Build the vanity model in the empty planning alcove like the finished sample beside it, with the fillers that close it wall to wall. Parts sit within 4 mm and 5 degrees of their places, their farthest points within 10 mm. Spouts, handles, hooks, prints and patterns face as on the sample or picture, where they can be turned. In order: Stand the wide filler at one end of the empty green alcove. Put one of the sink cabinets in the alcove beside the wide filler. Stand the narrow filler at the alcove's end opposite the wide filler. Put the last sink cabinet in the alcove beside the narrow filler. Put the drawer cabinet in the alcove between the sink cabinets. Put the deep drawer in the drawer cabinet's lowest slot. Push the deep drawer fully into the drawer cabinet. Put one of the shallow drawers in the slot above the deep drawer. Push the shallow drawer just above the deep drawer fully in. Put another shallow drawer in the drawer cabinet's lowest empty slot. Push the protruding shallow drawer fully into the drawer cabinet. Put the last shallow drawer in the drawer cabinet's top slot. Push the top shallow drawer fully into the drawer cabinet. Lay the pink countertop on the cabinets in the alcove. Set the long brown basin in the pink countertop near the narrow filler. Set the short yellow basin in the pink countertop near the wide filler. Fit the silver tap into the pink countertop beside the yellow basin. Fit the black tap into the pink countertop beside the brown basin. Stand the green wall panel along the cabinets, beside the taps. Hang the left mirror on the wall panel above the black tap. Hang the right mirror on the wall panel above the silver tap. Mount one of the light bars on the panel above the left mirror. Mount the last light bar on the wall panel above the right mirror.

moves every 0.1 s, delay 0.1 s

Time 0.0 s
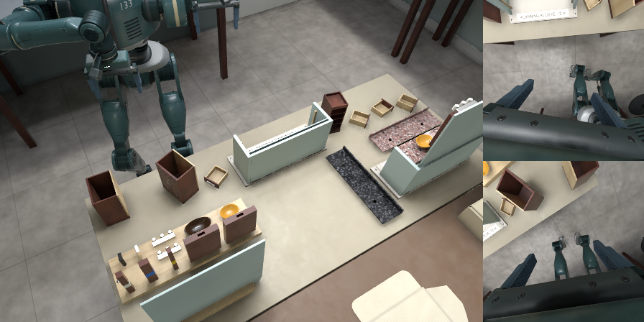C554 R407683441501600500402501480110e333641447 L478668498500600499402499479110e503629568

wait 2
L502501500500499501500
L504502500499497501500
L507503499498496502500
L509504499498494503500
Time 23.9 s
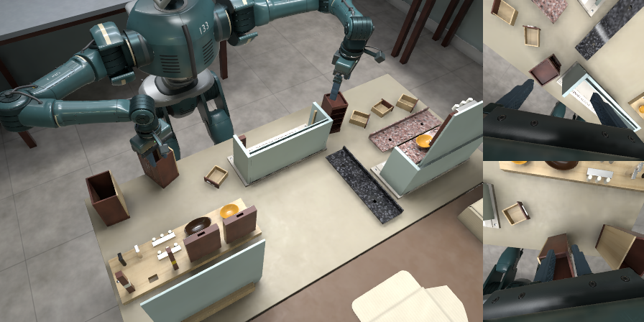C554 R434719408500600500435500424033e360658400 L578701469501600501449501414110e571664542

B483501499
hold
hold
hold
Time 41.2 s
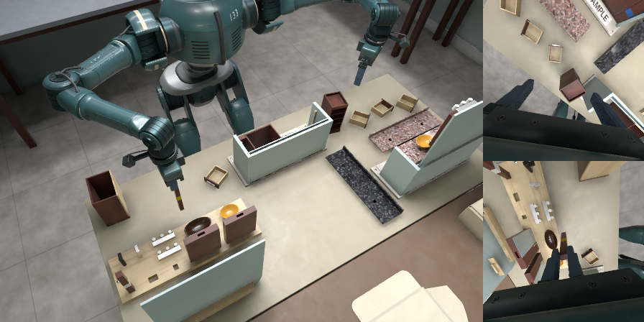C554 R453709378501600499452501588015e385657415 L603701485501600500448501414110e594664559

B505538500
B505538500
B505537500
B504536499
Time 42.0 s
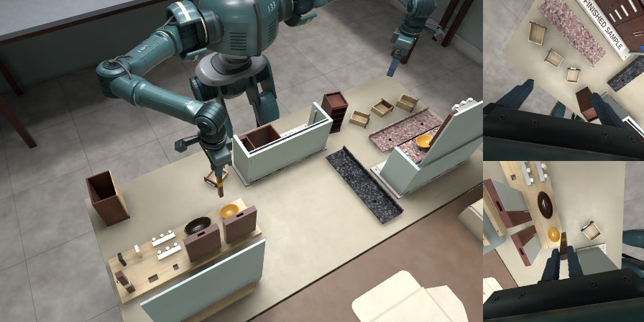C554 R482709390501600499452501588015e415657427 L632701497501600500448501414110e624664570

B504525500
B503521500
B502518500
B502514500
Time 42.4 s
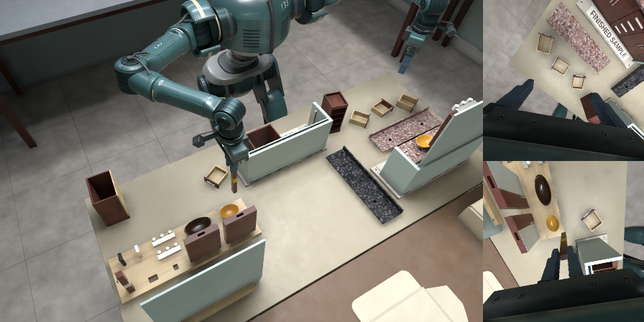C554 R492709394501600499452501588015e426657431 L642701500501600500448501414110e635664574

B501510500
B501506500
hold
hold
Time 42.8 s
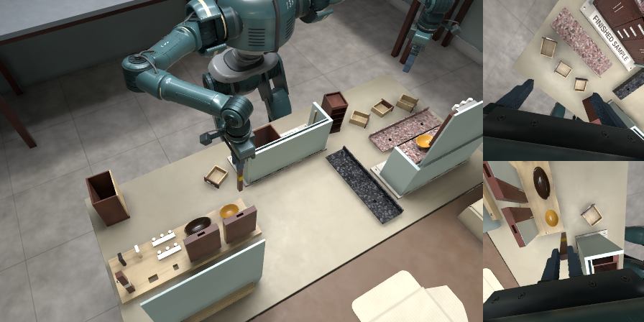C554 R496709395501600499452501588015e430657433 L646701502501600500448501414110e639664576

hold
hold
hold
R499489503
R497476506
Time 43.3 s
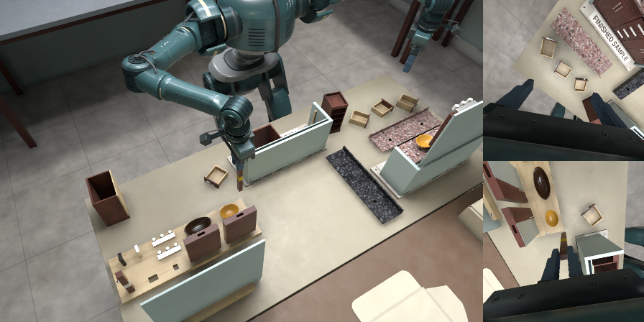C554 R495709395501600499452501588015e430657433 L646701502501600500448501414110e639664576

R497460512
R499451519
R508452529
R519460538
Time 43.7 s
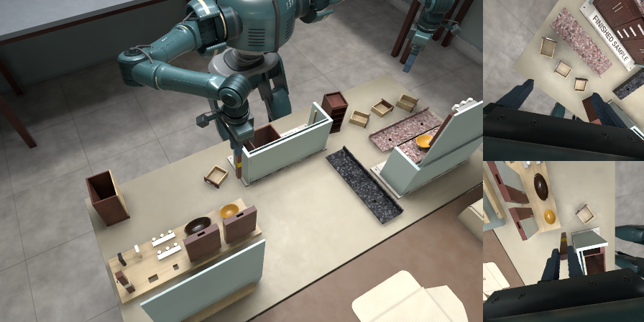C554 R494693400501600499452501588015e429653435 L646701502501600500448501414110e639664576

R529475545e514481499
R535489549e518483497
R538497550e524485495
R539500549e529486494
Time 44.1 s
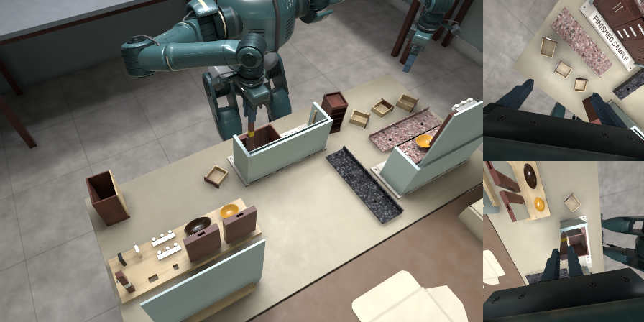C554 R505681419500600499452501588015e434645434 L646701502501600500448501414110e639664576

R539501549e533485495
R540502549e538485496
R541508547e542487497
R541516545e545491497
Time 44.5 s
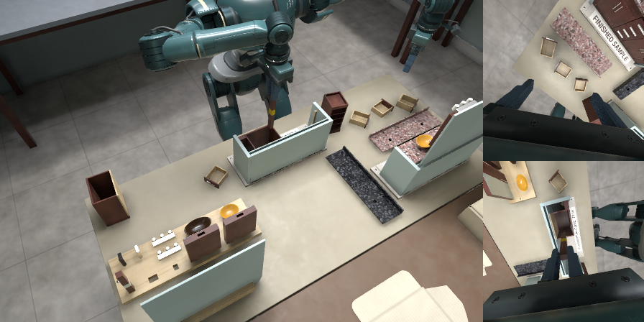C554 R522681441500600499452501588015e449638432 L646701502501600500448501414110e639664576

R539527540e546498497
R538536535e547504498
R535544529e546510499
R533547525e544514500
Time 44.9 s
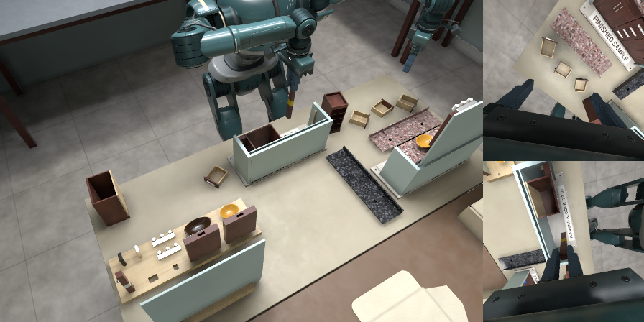C554 R539692459500600500452500588015e469637432 L646701502501600500448501414110e639664576

R530546521
R527543517
R521536510
R515528504
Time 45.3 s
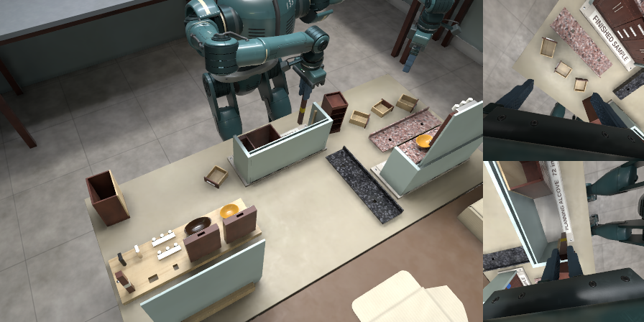C554 R552711469500600500452500588015e487643433 L646701502501600500448501414110e639664576

R510522500
R508518499
R505511499
hold
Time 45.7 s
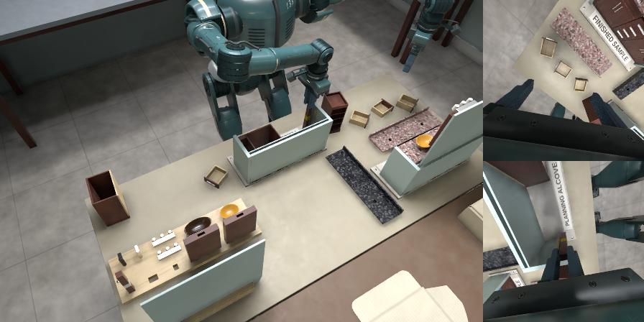C554 R557722470501600500452500588015e493649433 L646701502501600500448501414110e639664576

R500501499
hold
R500500500
hold
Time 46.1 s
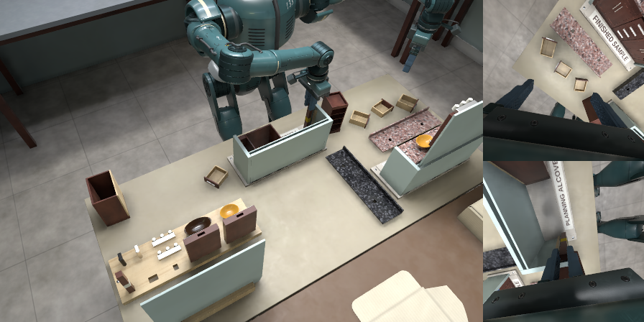C554 R557723469501600500452500588015e494650433 L646701502501600500448501414110e639664576

hold
R504501500
R508502500
R507503500
R503502498498500499500
R502501497498500498500
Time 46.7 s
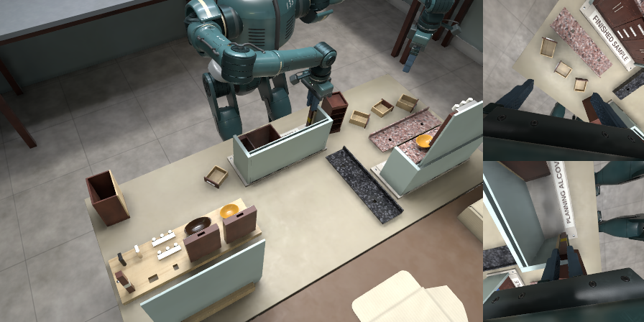C554 R559724469500600500452500588015e496651434 L646701502501600500448501414110e639664576

R502500498498500498500
R502502498498500499500
R501503499
R501504499
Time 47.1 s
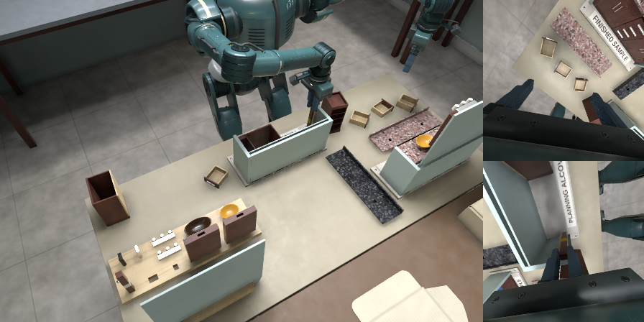C554 R560724469502600497452503587015e496650434 L646701502501600500448501414110e639664576

R501504500
hold
hold
hold
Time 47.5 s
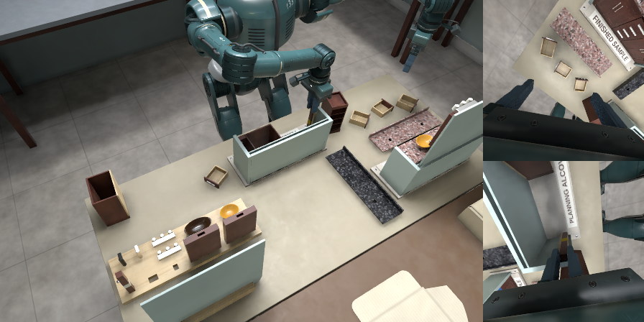C554 R560725469502600497452504587015e496651434 L646701502501600500448501414110e639664576

R501501500500500500513
hold
hold
hold
